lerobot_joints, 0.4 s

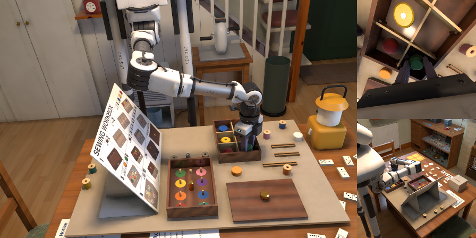R joints 3 88 -107 98 86 -73 51, 598 360 62, 0 0 -100, -71 70 0, 35. Torso joints 683. Base. Camera 1460 164 789, -83 -5 -56, 0 100 -9
{"j1.pos": 3.0, "j2.pos": 88.2, "j3.pos": -107.3, "j4.pos": 98.3, "j5.pos": 85.7, "j6.pos": -73.2, "j7.pos": 51.0, "grip.pos": 31, "t1.pos": 683.3, "forward.pos": 0.0, "left.pos": 0.0, "turn_left.pos": 0.0}

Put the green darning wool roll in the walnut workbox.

{"j1.pos": 2.6, "j2.pos": 88.7, "j3.pos": -108.6, "j4.pos": 98.0, "j5.pos": 86.0, "j6.pos": -71.8, "j7.pos": 51.2, "grip.pos": 27, "t1.pos": 679.6, "forward.pos": 0.0, "left.pos": 0.1, "turn_left.pos": 0.0}
